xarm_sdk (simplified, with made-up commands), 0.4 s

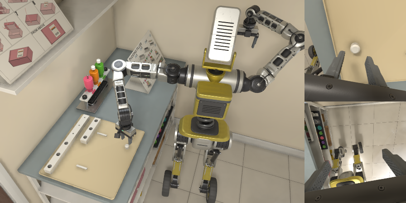R 365 -170 416, 0 0 -100, 0 -100 0, 110. L -221 432 83, 1 0 -100, 47 88 0, 44. Base. Camera -1074 164 1250, 71 11 -70, 17 -99 2
right.set_servo_cartesian([365.2, -170.4, 415.8, -179.9, 0.0, 0.0])
right.set_gripper_position(850)
left.set_servo_cartesian([-220.9, 431.7, 82.6, 179.7, 0.3, 151.7])
left.set_gripper_position(340)
base.move(0.0, 0.0, 0.0)

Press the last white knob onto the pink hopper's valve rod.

right.set_servo_cartesian([365.8, -170.3, 415.6, -180.0, 0.0, 0.0])
left.set_servo_cartesian([-222.5, 431.1, 73.1, 179.9, 0.1, 151.8])
